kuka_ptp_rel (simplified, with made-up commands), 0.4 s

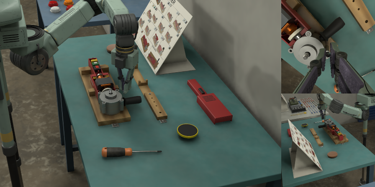R joints -30 114 71 117 61 95 -141, 541 -224 134, 1 0 -100, 75 -66 0, 8. Torso joints 619. Base. Camera 178 -1494 974, 26 79 -55, 95 -30 3

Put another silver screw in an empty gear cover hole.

PTP_REL {A1 1.11, A2 -1.79, A3 0.65, A4 2.12, A5 1.54, A6 -0.56, A7 -12.71}
GRIP(0.0)
SET_torso({t1 1.0})
